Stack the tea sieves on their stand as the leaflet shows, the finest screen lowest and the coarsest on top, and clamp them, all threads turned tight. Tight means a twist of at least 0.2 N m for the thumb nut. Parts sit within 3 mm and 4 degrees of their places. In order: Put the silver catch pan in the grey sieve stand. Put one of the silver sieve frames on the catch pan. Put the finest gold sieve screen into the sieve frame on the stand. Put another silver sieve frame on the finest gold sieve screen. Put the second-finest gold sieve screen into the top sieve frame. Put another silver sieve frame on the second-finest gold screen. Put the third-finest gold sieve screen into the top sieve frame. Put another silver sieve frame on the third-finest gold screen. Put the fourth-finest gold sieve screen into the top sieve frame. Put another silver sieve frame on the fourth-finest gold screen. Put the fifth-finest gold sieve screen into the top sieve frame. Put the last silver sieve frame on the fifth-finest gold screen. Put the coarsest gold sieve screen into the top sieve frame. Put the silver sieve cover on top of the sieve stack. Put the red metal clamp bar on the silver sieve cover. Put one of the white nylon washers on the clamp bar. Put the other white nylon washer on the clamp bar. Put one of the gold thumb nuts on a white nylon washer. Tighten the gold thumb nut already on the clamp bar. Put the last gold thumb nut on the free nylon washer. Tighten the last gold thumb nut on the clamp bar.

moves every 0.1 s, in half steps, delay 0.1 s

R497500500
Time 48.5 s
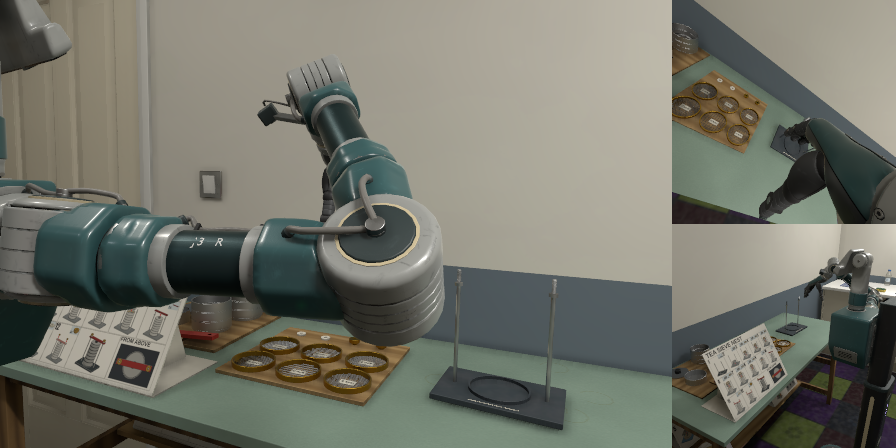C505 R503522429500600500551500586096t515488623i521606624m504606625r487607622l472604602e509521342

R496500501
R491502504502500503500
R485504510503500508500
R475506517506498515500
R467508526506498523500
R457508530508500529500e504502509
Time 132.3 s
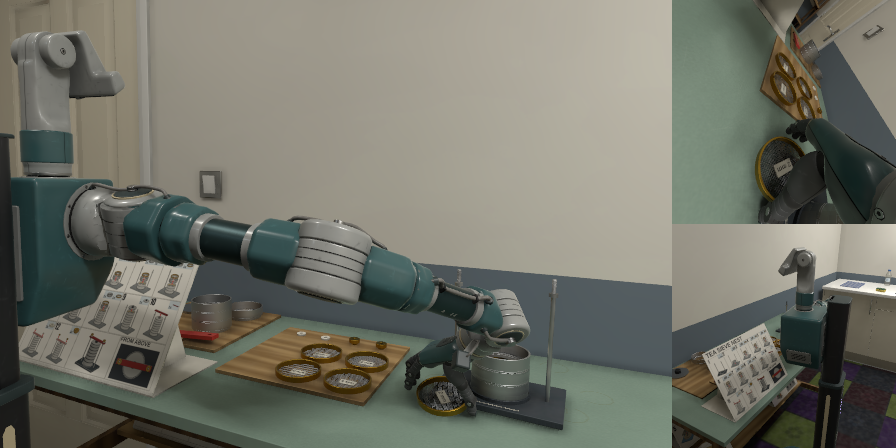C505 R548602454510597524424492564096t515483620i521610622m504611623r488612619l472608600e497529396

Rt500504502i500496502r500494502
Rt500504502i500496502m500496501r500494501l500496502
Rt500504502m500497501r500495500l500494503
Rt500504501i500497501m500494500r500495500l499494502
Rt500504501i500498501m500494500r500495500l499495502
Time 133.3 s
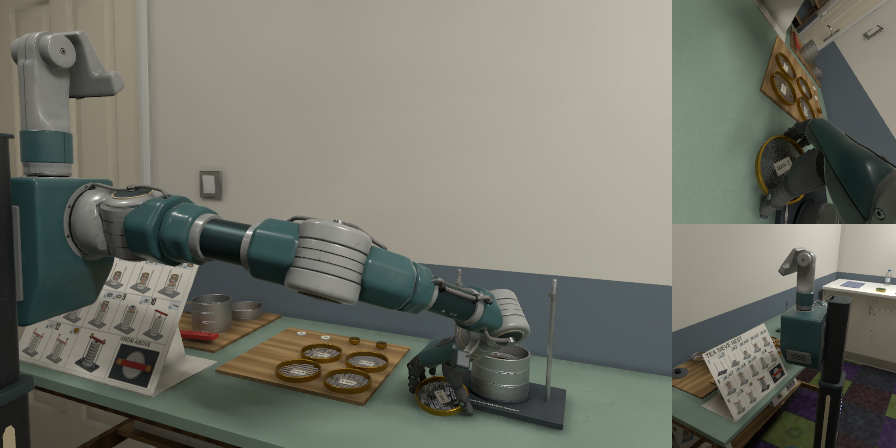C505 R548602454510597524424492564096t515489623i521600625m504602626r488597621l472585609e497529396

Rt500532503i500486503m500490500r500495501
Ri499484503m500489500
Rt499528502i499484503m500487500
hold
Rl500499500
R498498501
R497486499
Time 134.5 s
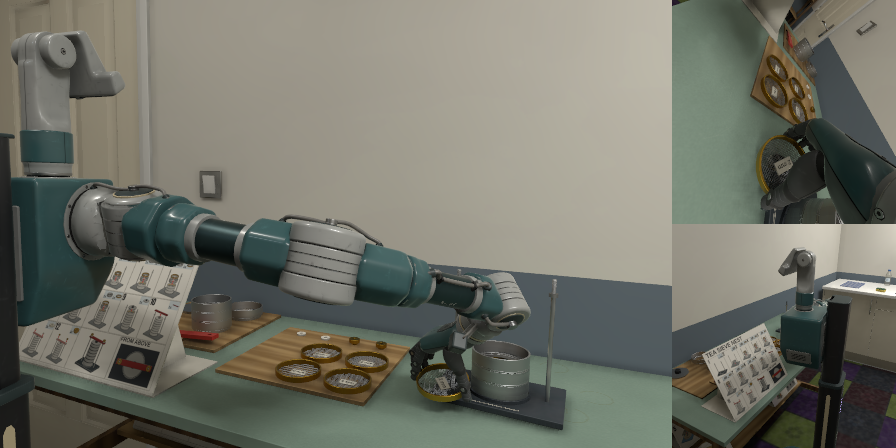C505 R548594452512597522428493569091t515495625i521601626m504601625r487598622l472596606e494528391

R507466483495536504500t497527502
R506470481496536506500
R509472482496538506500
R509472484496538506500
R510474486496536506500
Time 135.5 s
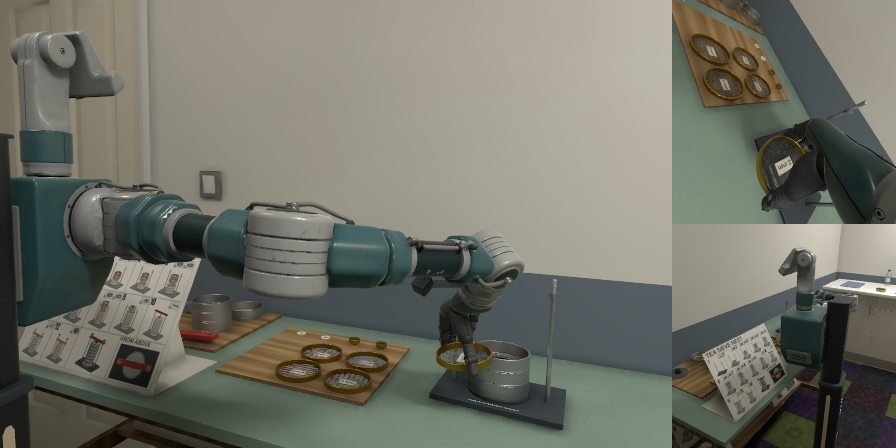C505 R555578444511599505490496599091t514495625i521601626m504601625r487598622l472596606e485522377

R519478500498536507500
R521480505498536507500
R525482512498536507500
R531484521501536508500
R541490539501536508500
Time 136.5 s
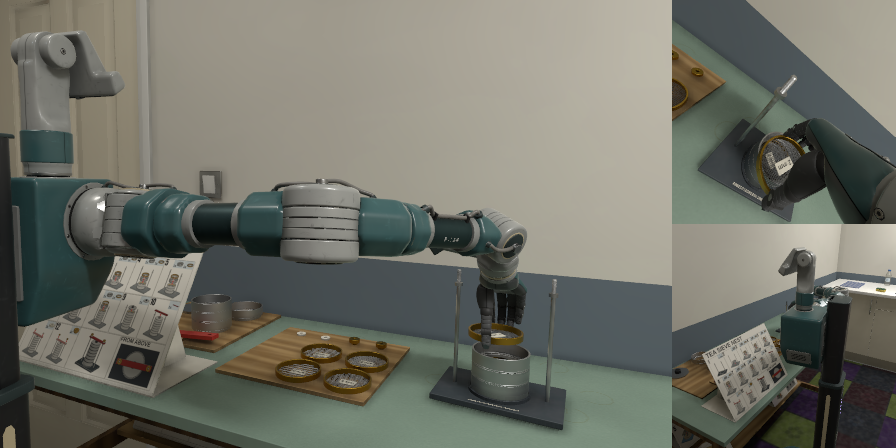C505 R574574461499600500547500589091t514495625i521601626m504601625r487598622l472596606e497517396

R508506518
R505504513
R503504508
R499502504
R499500503
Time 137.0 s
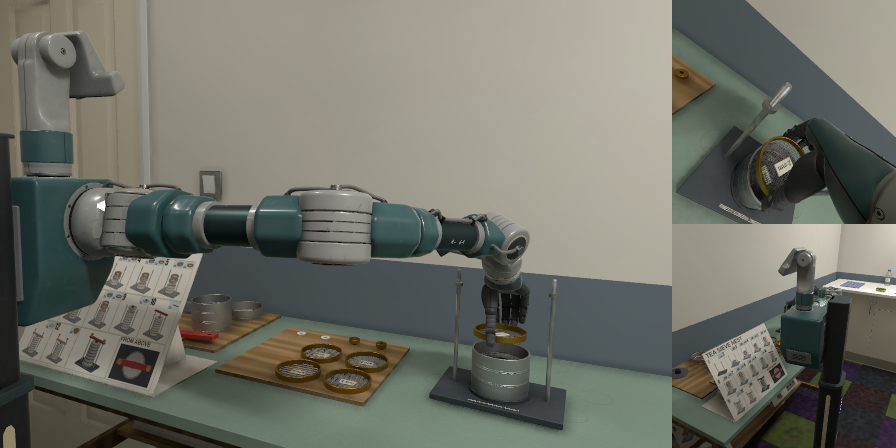C505 R577575465500600500546500589091t514494625i521600626m504600626r488597622l472596606e498518399

hold
hold
hold
hold
R499512496502502499500
R499526492504502501500
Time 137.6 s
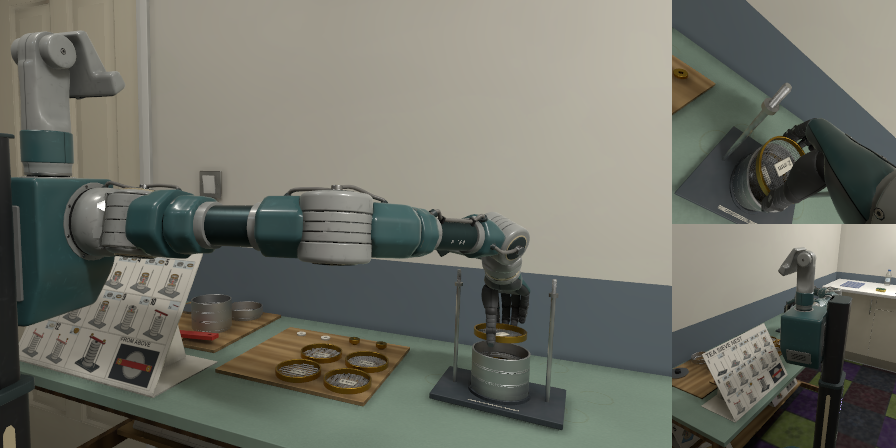C505 R577575465500600500546500589091t514494625i521600626m504600626r488597622l472596606e498518399

R499528492504500501500
R500524494504500499500t500527502r501496500
R499520498
R497516499
hold
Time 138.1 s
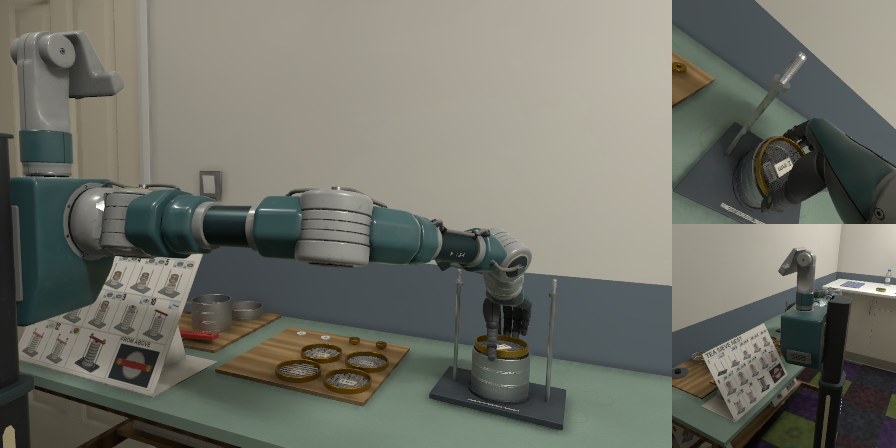C505 R577581464500600503547497588091t514493624i521599626m504599626r488597622l472596606e498519399

R499512503t501528503i499488502m500490500r501496500
hold
hold
hold
R498500501
R498490501
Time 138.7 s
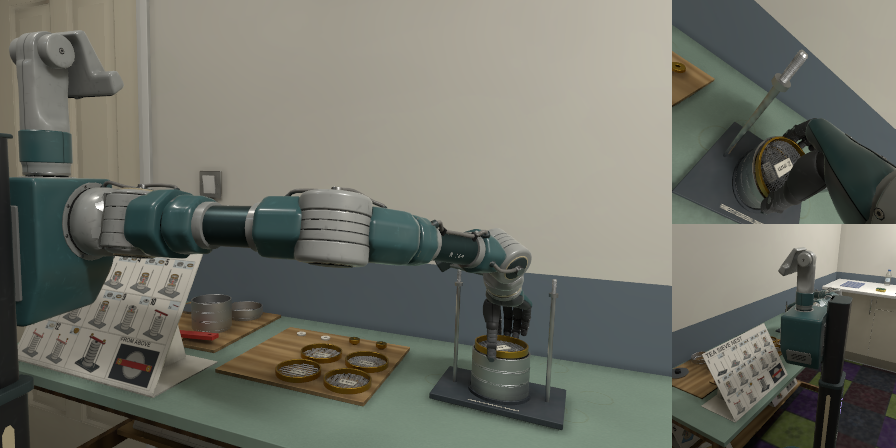C505 R577581464501600504547496588092t514492624i520598626m504599626r488596622l472596606e498519399

R496482501
R496478499r501495501
R496484499
hold
hold
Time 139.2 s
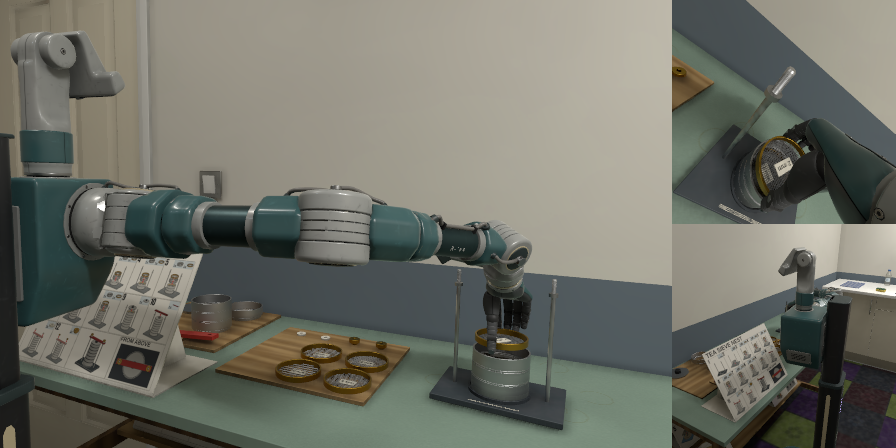C505 R577577464500600503547497588091t515493624i520599626m504600626r488597622l472596606e498518398

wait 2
R500510500
R501518502
R499518504
R499514503
R498512501
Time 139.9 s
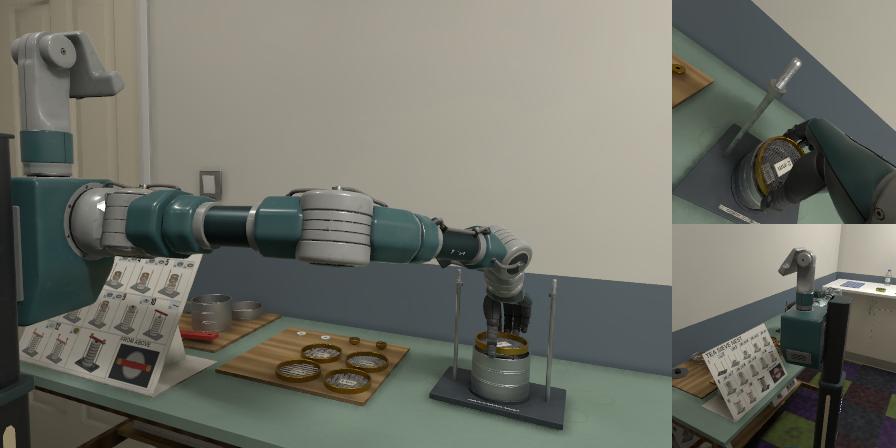C505 R577580464500600503547497588091t515493624i520599626m504600626r488597622l472596606e498519399

R498512501t499527502r501496500
hold
hold
hold
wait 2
R498498501t498527503i499489502m501489501r501495500
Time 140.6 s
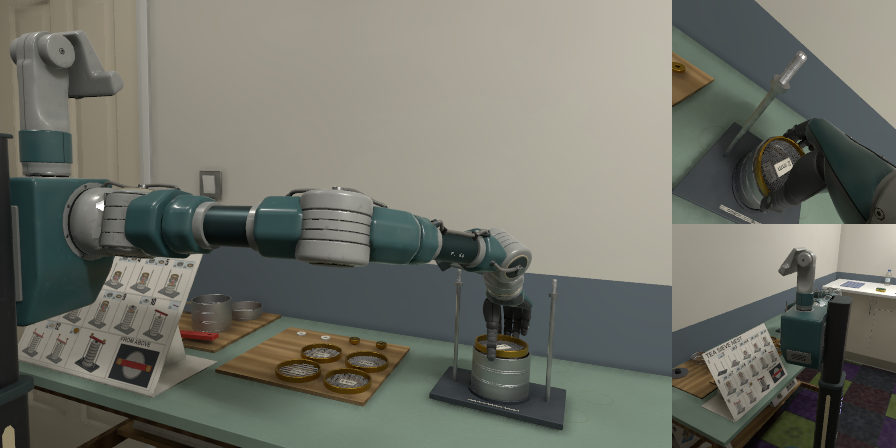C505 R577581464500600503547497588091t515493624i520599626m504599626r488596622l472596606e498519399

R498490501
R498482501
R496478499
R496484499
hold
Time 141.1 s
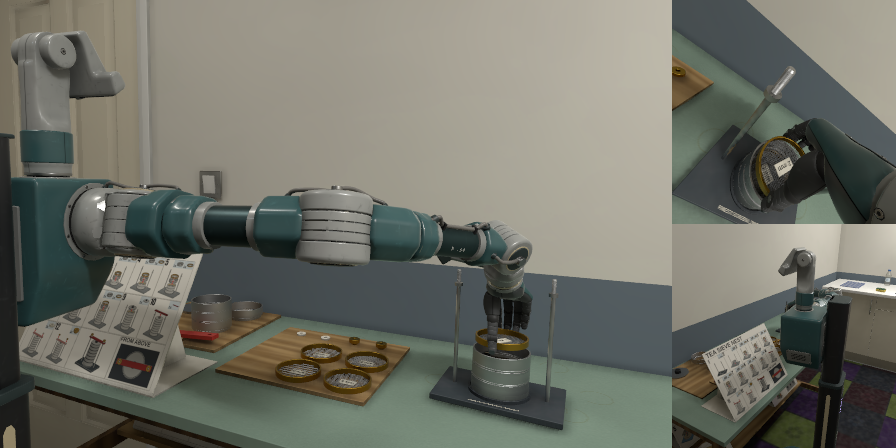C505 R577577464500600503547497588091t514493624i520599626m504599626r488596622l472596606e498518399

hold
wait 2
R498510501
R499518503
R499520503
R498516501
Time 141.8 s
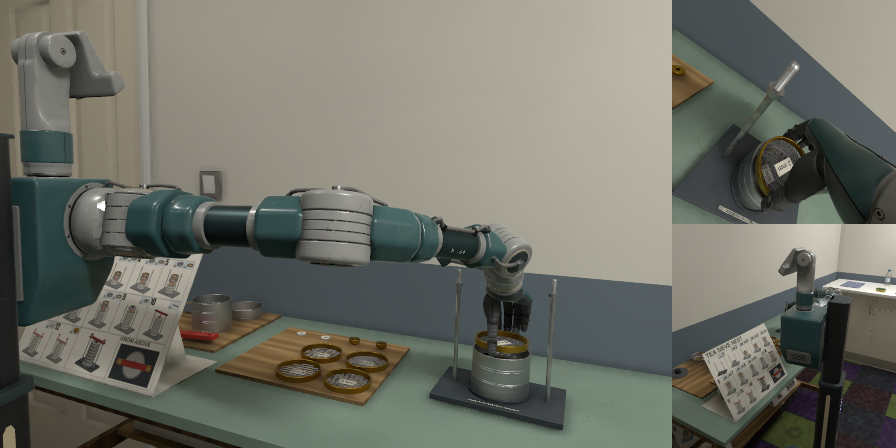C505 R577580464500600503547497588091t514493624i520599626m504599626r488597622l472596606e498519399

R498512501
R498512501
hold
R498510501
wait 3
R499506503
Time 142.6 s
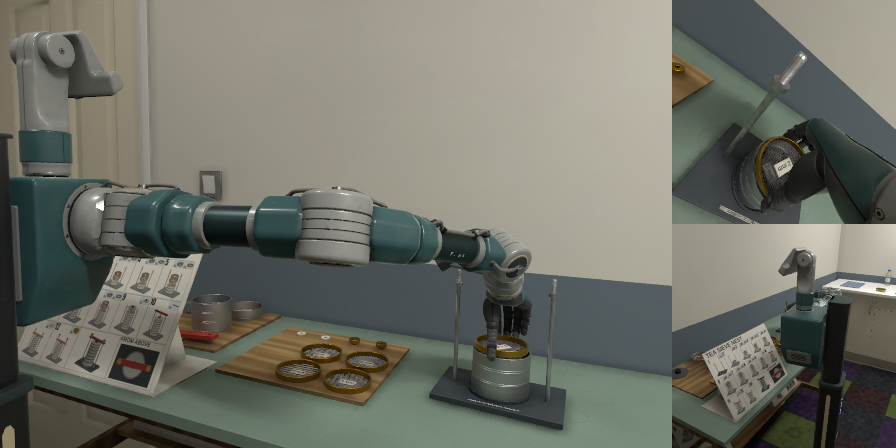C505 R577581464501600504547497588092t514492624i520599626m504599626r488596622l472596606e498519399

R499502503
Rt499527503i499490502m500490500r501494501
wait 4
R499500503
hold
hold
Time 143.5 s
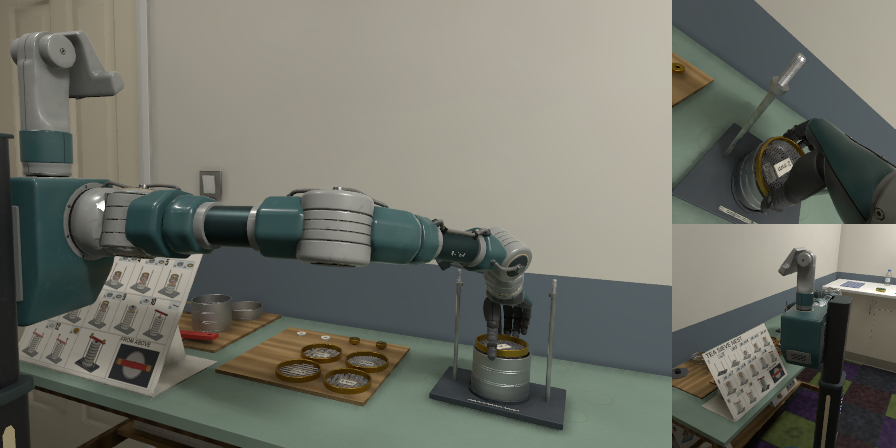C505 R577580465500600503547497588092t514492624i520599626m504599626r488596622l472596606e499519400

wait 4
R496498501
R496494501
hold
R501498502
hold
R498502501
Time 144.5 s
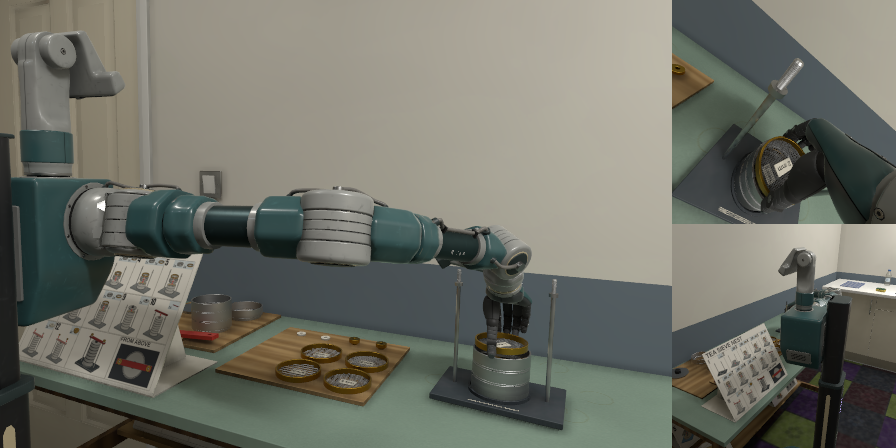C505 R577580465500600503547497588091t514493624i520599626m504599626r488596622l472596606e499519399

hold
hold
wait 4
Rt500520503i499493502m500492501r500496501l500499501
Rt500506501i500498500m500497500r500499500l500500501
Rt500499500i501500500m500501500r500501500l500501500
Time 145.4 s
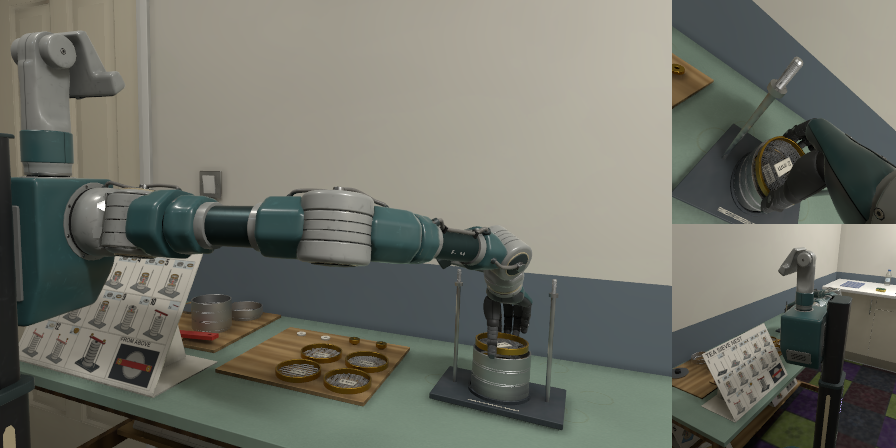C505 R577580465500600503547497588092t515493624i520600626m504600626r487597622l472596607e499519400

Rt500499500i500501500m500501500
Rt500499500i500502500m500502500r500502500l500503499
R497500499t500499500i499502500m500502500r500502500l500503498
Rt500498499i500502499m500503500r500504500l500504498
Rm500503499r500507500
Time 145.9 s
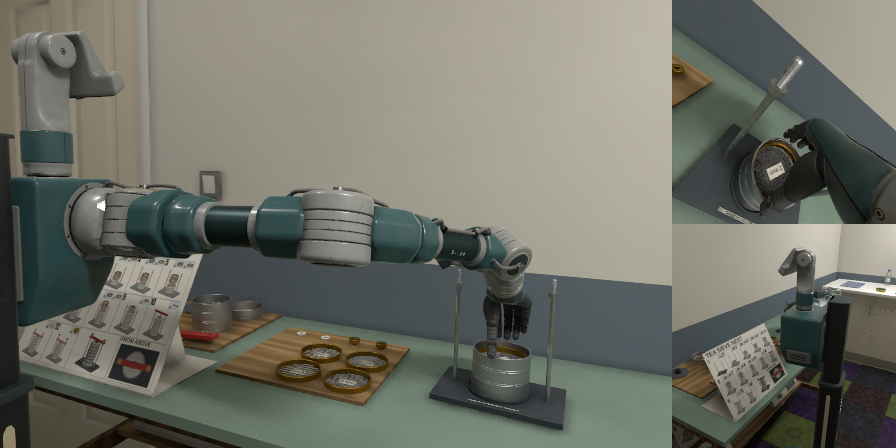C505 R577580465500600503547497588096t515489623i520602625m504603626r487600622l473597606e499519399

Ri500503499m500503499r500507499l499506497
Rl499506496
Ri500502500m500502500
Rm500501500
hold
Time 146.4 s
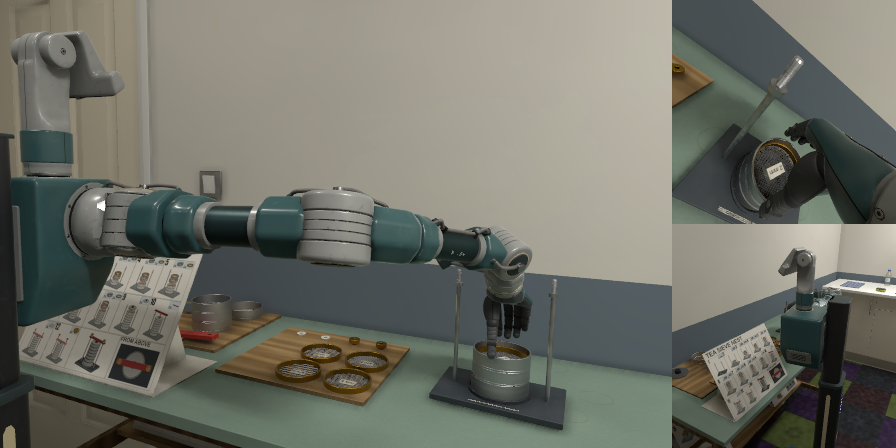C505 R577580465500600503547497588096t515488623i521605624m504607625r487607621l472602603e499519399

hold
hold
R498500501
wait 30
Rl500502499
hold
hold
hold
hold
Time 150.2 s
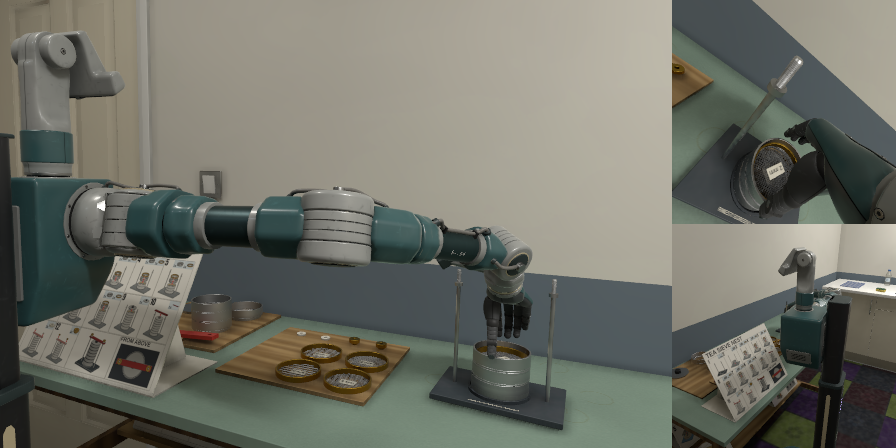C505 R578580465500600503547497588096t515488623i521604625m504607625r487607621l472605602e499519400

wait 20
R499480503
R501462510t500494497i501508496m500506496r500506497l500504497
R512462540498498501500t500490495i501511494m500509495r500509495l501505497
R517476574t500493496i500510495
R507492601496494501500i500507496l500504497
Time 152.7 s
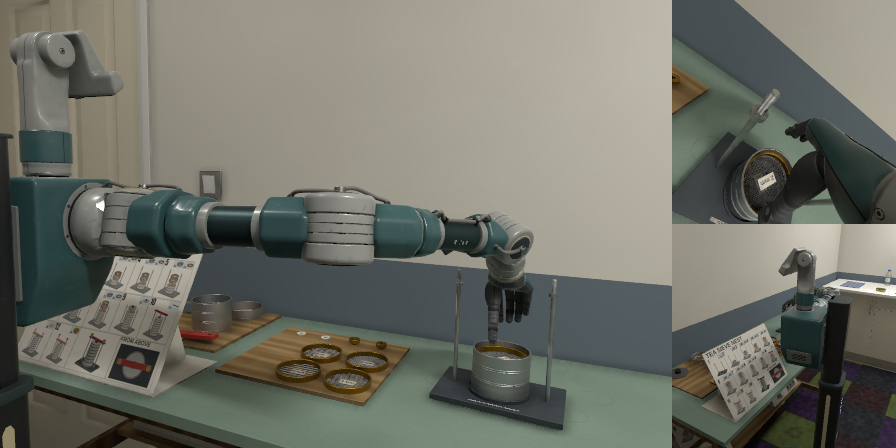C505 R580573473500600503546498589096t515480619i521611622m504615621r487615617l473609599e501520407

R487502608496490499500i500505496l499504497
R459506603497484499500i500504497
R434508590499480498500i500504497
R414510576499476498500i500504497
R404510567500476500500
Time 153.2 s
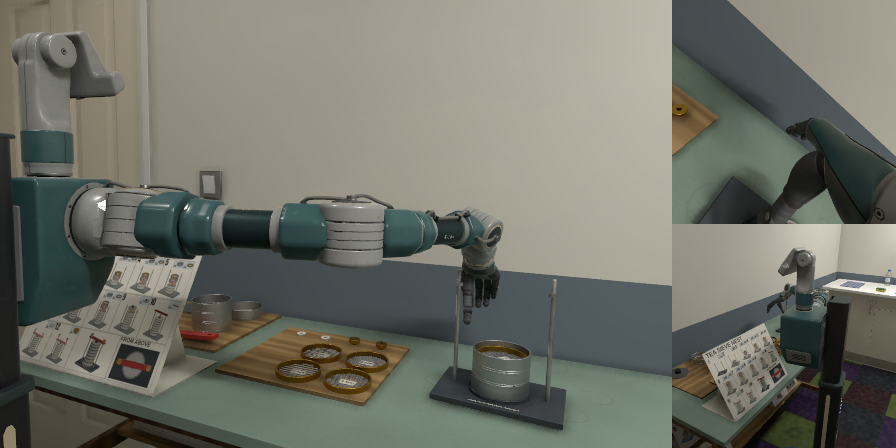C505 R568575498500600500532500595096t515479618i521612622m504615620r487616616l472612596e504522417

R401512562500476500500
R398512560500476500500i501504497
R398512560500474500500i501504497
R397512559501474502500i500504497
R398512560501474502500i500504497
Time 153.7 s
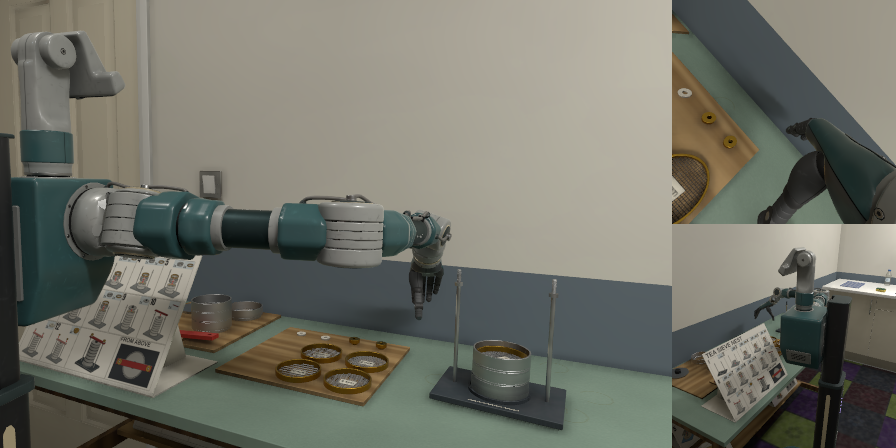C505 R542578514500600500510500600096t515479618i521612622m504615620r487616616l472612596e504522418

R400510560500476500500i500504497
R400512560500476500500i500504497
R399512558500476500500i500504497e506504536
R398512560501474502500i500504497e505504540
R398510560503474501500i501504497e504504549
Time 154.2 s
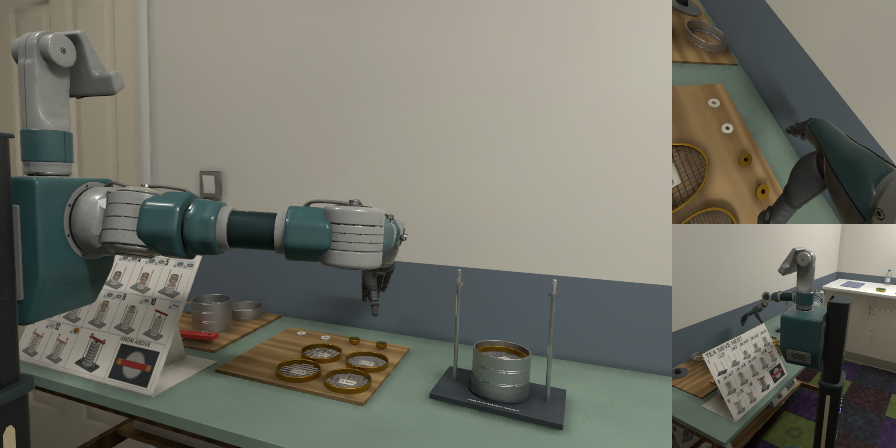C505 R516581530500600500487500599096t515479618i520612622m504615620r487616616l472612596e505524427

R400512560500476500500i501504497e501508552
R400512560500476500500i500503497e499510559
R397512559500476500500i500503497e497512565
R399512558500476500500i500504497e493518566
R400512560502476499500i500504497e490516569
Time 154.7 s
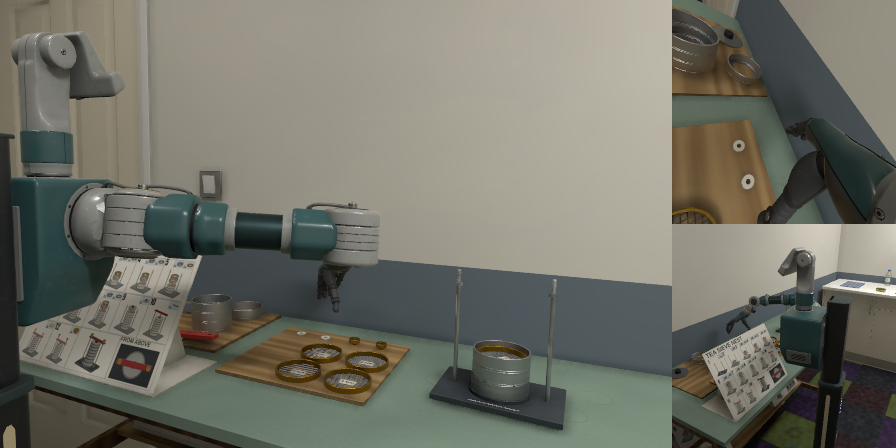C505 R490584546500600500465500594096t515479618i521612622m504615620r487616616l472612596e505527443

R400514560502474499500i500504497e486514575
R400510560500474500500e481512579
R399510558501476502500i501504497e475512582
R397512559501476502500i501504497
R399512558500476500500i500504497
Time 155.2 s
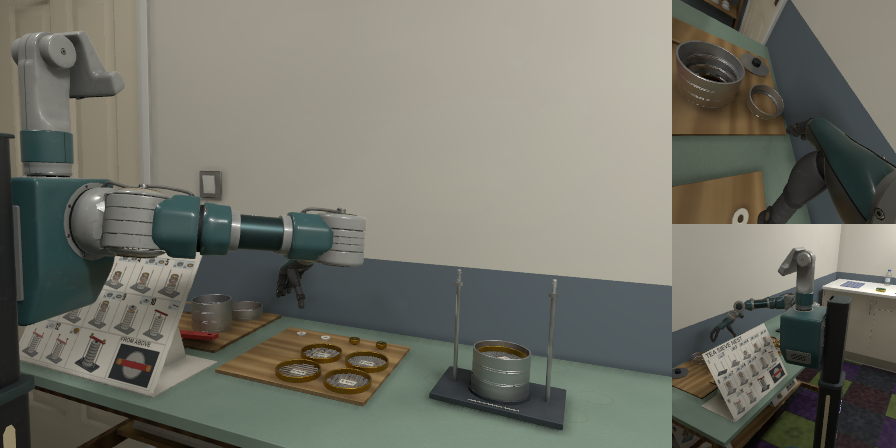C505 R464587562500600500445500583096t515479618i521612622m504615620r487616616l472613596e499531464

R399512558502476499500i500504497
R399512558502476499500i500504497
R403512557502476499500i500504497e446508582
R410510552500478500500i500504497
R430508541500484500500i500504497
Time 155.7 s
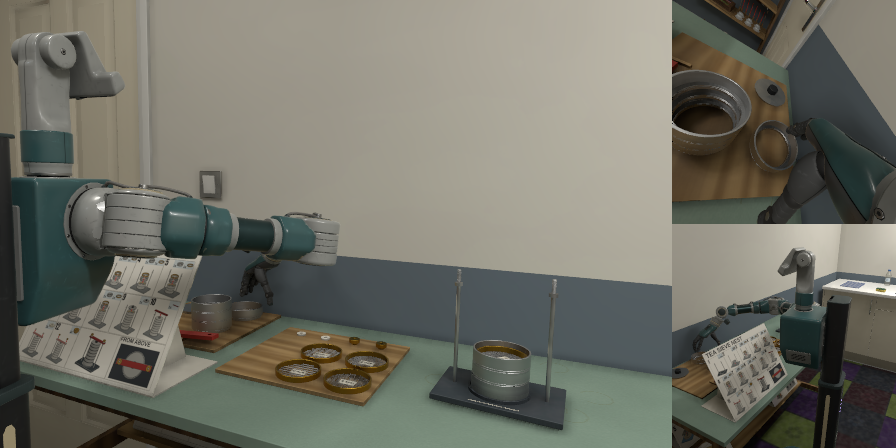C505 R441590576500600500429500571096t515479618i521612622m504615620r487616616l472613596e489534482

R450508526500488500500i501503497
R475504513502494499500i501503497
Ri500504497
Ri500504497
R497500499i500504497
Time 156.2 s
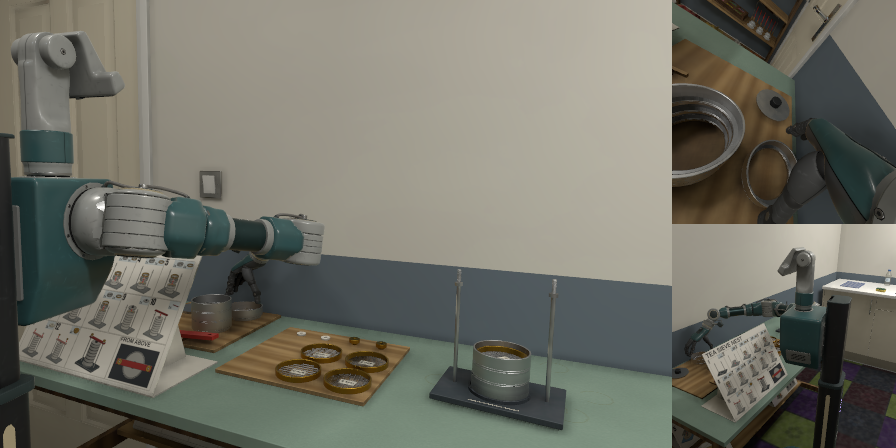C505 R432591582500600500424500565096t515479618i521612622m504615620r487616616l472613596e481535491

Ri500504497
Ri500504497
Ri500504497
Ri501504497
Ri501504497
Ri500504497
Ri500504497
R499500496i500504497
Ri500503497
Ri500503497
Ri500504497
Ri501504497
R497510499i501504497
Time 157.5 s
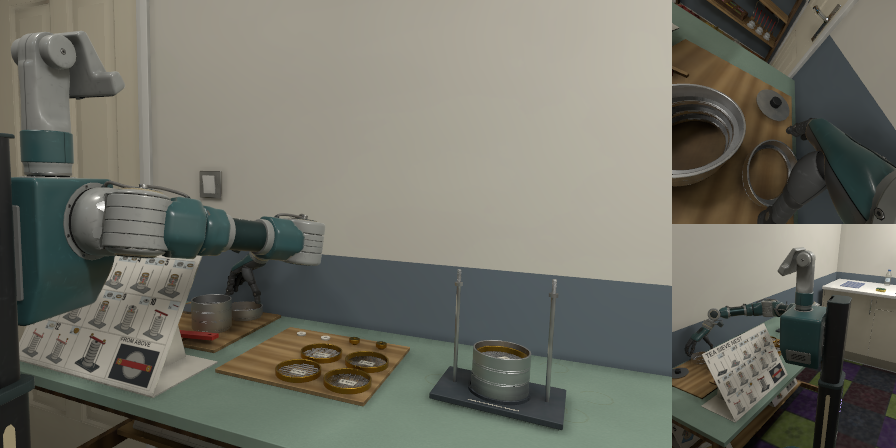C505 R432590581500600500424500565096t515479618i520612622m504615620r487616616l472613596e481535491

R497526499i500504497
R497538499t500504503i500490504m500494503r500495503l500496503
R497540499
R499530496t500506503m500494503r500495503l500496503
R499514496t501506503i500499500m500495502r500495503l500496503
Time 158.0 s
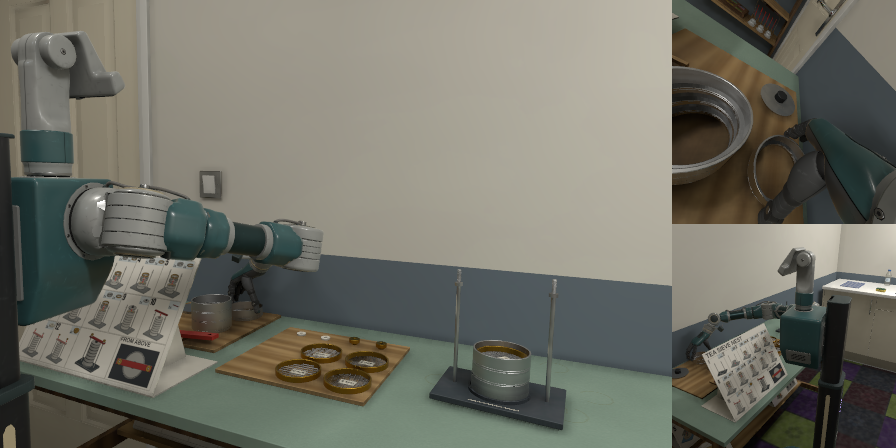C505 R432598581500600500424500565096t515483621i521603625m504610623r487611619l472609599e480540491

R499504498i500501500m500495502r500495502l500494504
Rt500500499m500496501r500495501
Rm500496501r500495500l500496502
Rm500495500r500494500l500497502
Rt500499500m500495500r500494500l500499500
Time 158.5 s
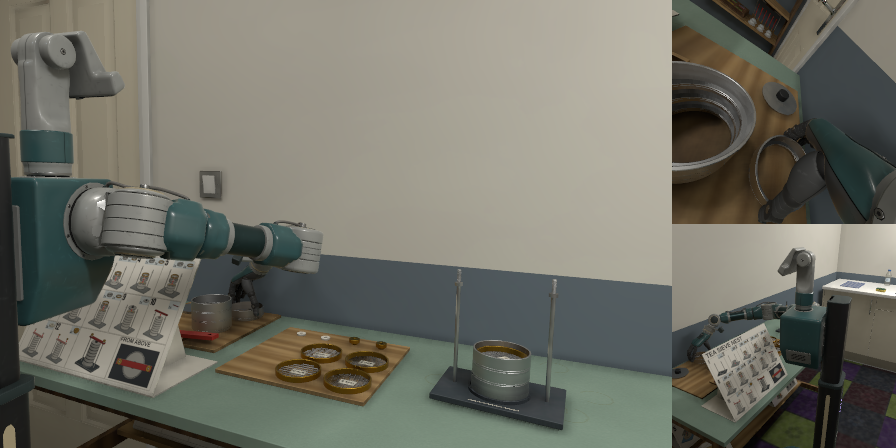C505 R432599581500600500424500565096t515484621i521604625m504603625r487603621l472601604e480540491

Rt500498500m500495500r500494500l500501500
Rt500506502i500497501m500499500r500498500l500498501
Rt500521504i500490502m500497500l500497502
Rt501535504i499483503m500493500
Rt500534503i499481503m500489501r500492501
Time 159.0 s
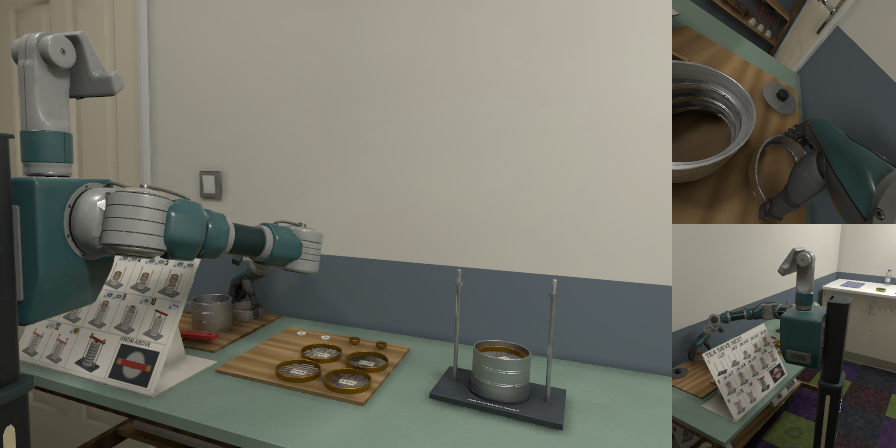C505 R433599581500600500424500565096t516489623i521602625m504603625r487600621l472599605e480540491

Rt499533503i499478504m500484501l500498501
Rr501490501
R497500499m501485500r501491501
R499490498m501487500
R501476497
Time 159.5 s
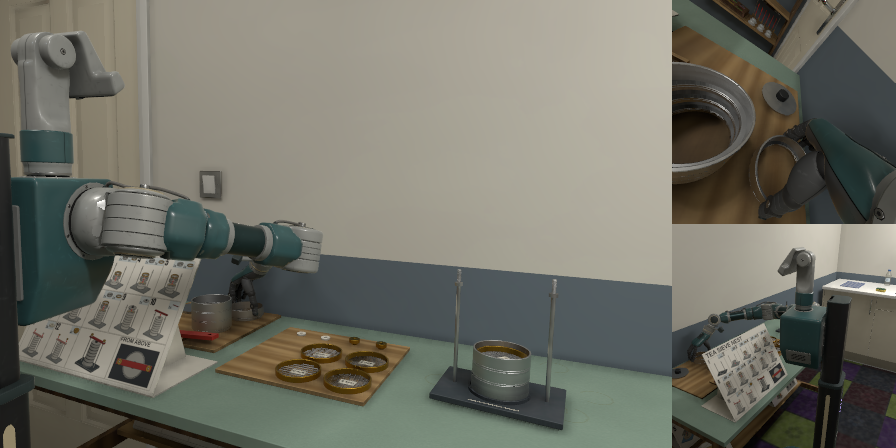C505 R432598581500600500424500565096t516487622i521601626m504601625r487598621l472597606e480540491

R513458489502504499500
R530452477500508500500e533470472
R558460461500514500500e548472450
R580476449500520500500t498535503i499480503r501493501e556482430
R591484443500524500500e557484419
